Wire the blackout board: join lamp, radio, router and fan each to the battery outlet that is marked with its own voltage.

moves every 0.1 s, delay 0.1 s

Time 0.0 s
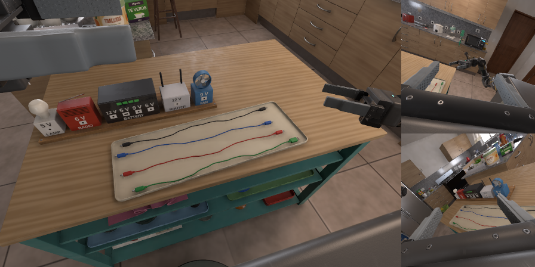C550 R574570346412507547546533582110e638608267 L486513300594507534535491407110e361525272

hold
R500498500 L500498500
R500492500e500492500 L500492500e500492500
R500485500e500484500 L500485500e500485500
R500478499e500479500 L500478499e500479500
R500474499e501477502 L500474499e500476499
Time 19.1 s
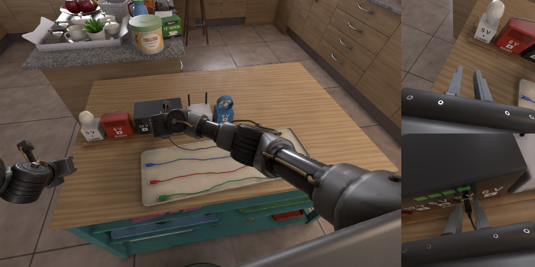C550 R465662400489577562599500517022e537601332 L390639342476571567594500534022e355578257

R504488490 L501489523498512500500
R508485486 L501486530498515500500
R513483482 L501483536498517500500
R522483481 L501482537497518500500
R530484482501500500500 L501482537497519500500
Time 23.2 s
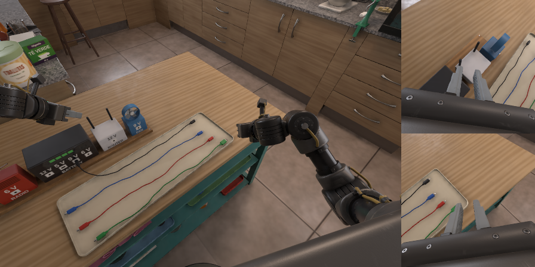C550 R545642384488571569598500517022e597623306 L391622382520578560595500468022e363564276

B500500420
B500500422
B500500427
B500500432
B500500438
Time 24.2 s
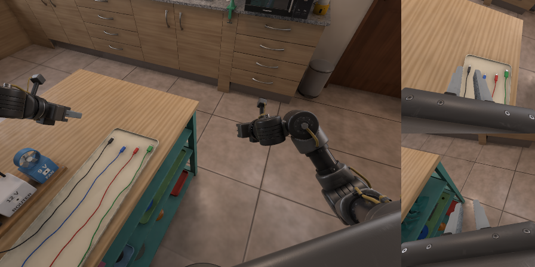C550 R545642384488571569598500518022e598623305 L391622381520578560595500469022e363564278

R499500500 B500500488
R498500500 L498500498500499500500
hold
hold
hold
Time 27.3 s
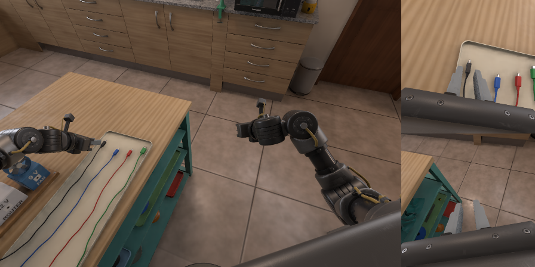C550 R545642384488571569598500517022e599623304 L392663383520578560595500468022e375586283

L505511507
L505515509
L505515507
L503513505
L500510502
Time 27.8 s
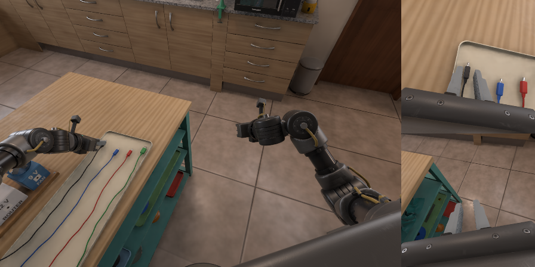C550 R545642384488571569598500517022e599623304 L395669387520578560595500468022e382589288

L500506501
hold
hold
L500500500500500500478
hold
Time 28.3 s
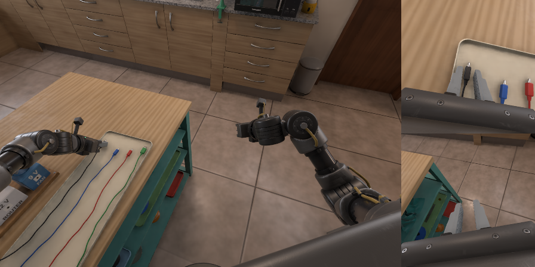C550 R545642384488571569598500517022e599623304 L395672387520578560595500468022e385590290

hold
hold
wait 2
L500498500
L500495499500499500500
L500490497500497500500
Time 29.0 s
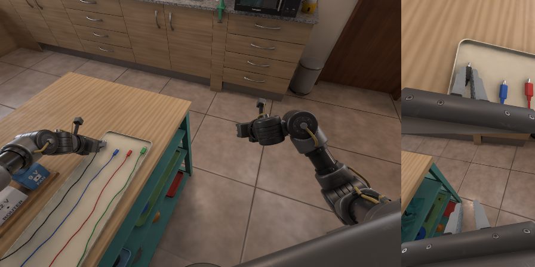C550 R545642384488571569598500517022e599623304 L395672387520578560595500469011e385590290

L499486493500495500500
L498485488500491500500
L498485485500487500500
L497486483500483500500
L496488481500482499500
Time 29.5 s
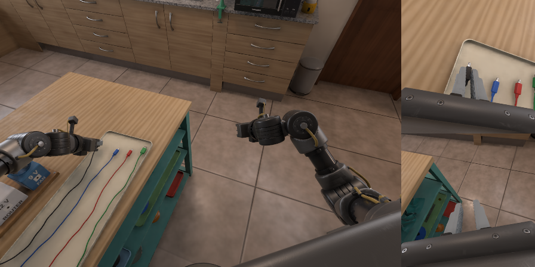C550 R545642384488571569598500517022e599623304 L394664382509578562599500485011e376589282

L495491480500481499500
L494492481500481500500
L494493481500481500500
L494494481499481500500
L493495481499481500500
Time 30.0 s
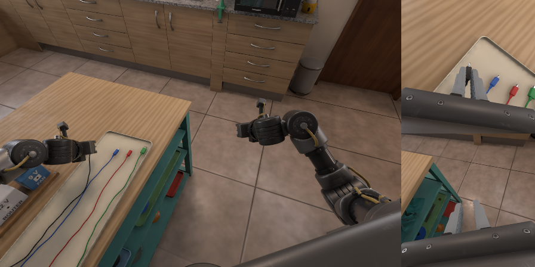C550 R545642384488571569598500517022e599623304 L391660372488578562598499520011e370590274

L492495481500481500500
L492496481500481501500
L492497481499481501500
L492498481499481500500
L491498481500481500500
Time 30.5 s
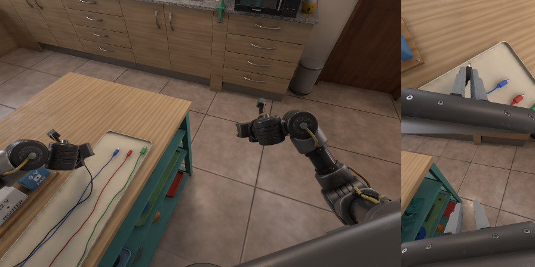C550 R545642384488571569598500517022e599623304 L387657361467578554585500553011e370593271

L490499481500481500500
L490500482499482500500
L492501485499485500500
L494501489499488500500
L496500493500490500500e519517503
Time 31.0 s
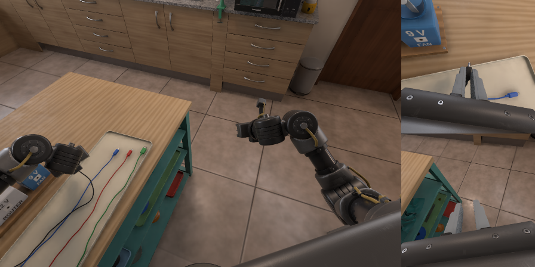C550 R545642384488571569598500517022e599623304 L382657352453578542565499576011e375600272

L496499493500490500500e530535495
L493501488500488501500e541549485
L488503481499485501500e540545482
L482505476499484501500e526530481
L478505476499486501500e507516480
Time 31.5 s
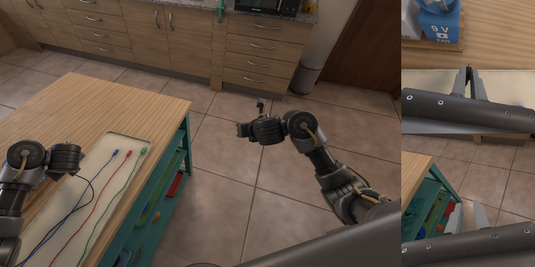C550 R544642384488571569598500517022e599624304 L377657346445578529546499589011e391618268

L475507478500491501500e491507478
L472508482500495500500e479497478
L473508488
L478507494500499500500
L485505499
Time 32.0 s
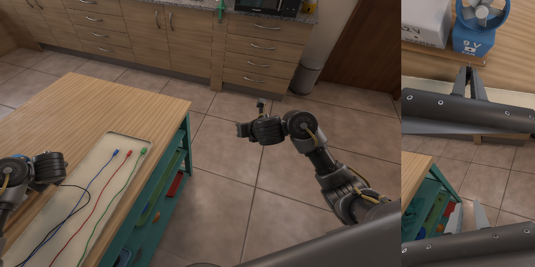C550 R545642384488571569598500517022e599624304 L364661336441578522535500594011e386620258

L491504502
L495501502
L498500500
hold
hold
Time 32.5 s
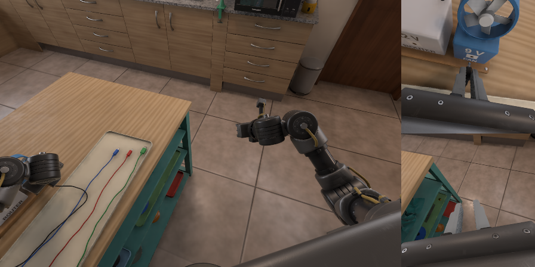C550 R545642384488571569598500517022e599624304 L360662337441578521534500594011e380615257

hold
L500500501
L499500501
L498500502
L498500502
L497500502
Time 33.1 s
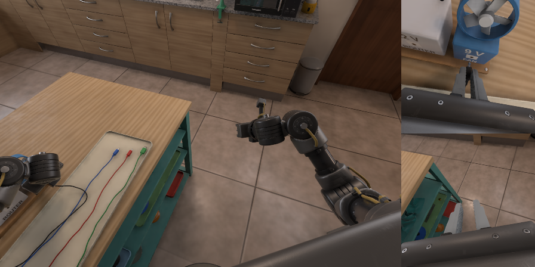C550 R545642384488571569598500517022e599624304 L359662337441578521534500594011e380615258

L496500502
L496499502
L496500502
L496500501
L495500501
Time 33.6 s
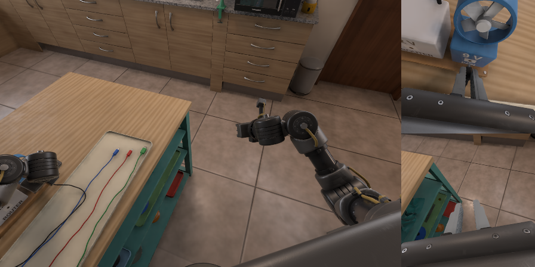C550 R545642384488571569598500517022e599624304 L358662338441578521534500594011e378613258

L495499502
L494500502
L494500502
L493501502501500500500
L492501503
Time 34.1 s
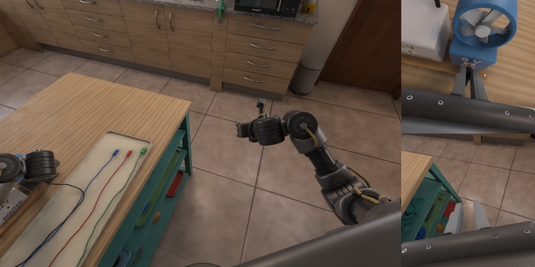C550 R544642384488571569598500517022e599624304 L356662339441578521534500594011e376611259

L491501503
L491501503
hold
hold
L498500500
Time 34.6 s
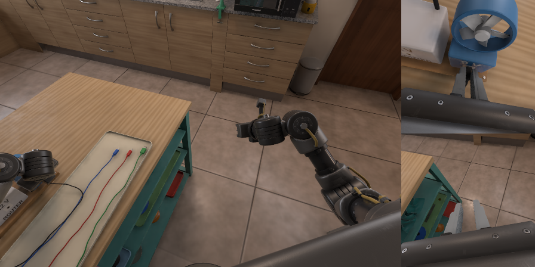C550 R544642384488571569598500517022e599624304 L354662340441578522534500594011e375610259

L501500499
hold
hold
L501500499
R501500500 L502500500
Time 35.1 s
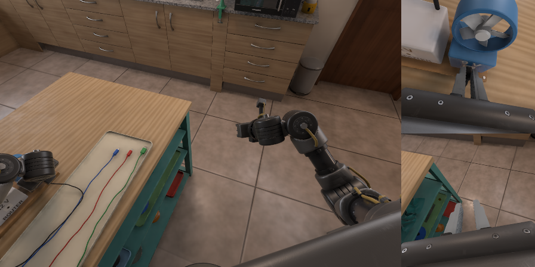C550 R545642384488571569598500517022e599624304 L355662339441578522535499594011e375610258

L502500500499500500511
R500500499 L501500499
L502500500
L501500500
hold
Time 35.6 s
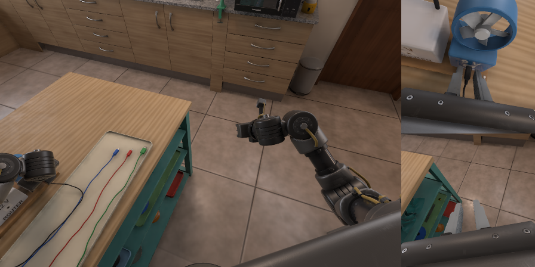C550 R545642384488571569598500517022e599624304 L355662339441578522535500594022e376611259

L499500499
hold
hold
hold
L502498500
L504495499
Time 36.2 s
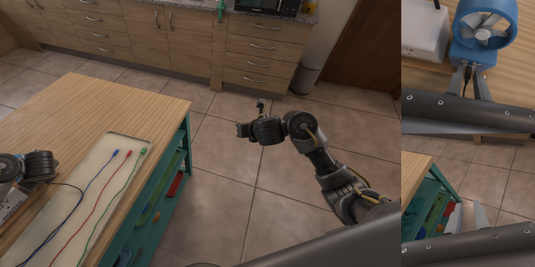C550 R545642384488571569598500517022e599624304 L355662339441578522535500594022e376611259

L508491497
L513486497500501500500
L519483496500503500500e529527495
L523484496500506500500e533530490
L526486497500510500500e529525489
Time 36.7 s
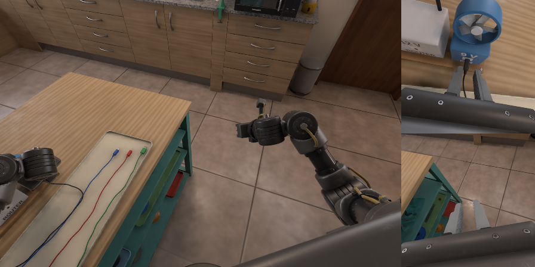C550 R545642384488571569598500517022e599624304 L362656337442578524538500593022e385619258

L527487500500514501500e524519491
L527490503500517501500e517513492
L527493507500519500500e512510492
L526494509500519500500
L526496510500519500500
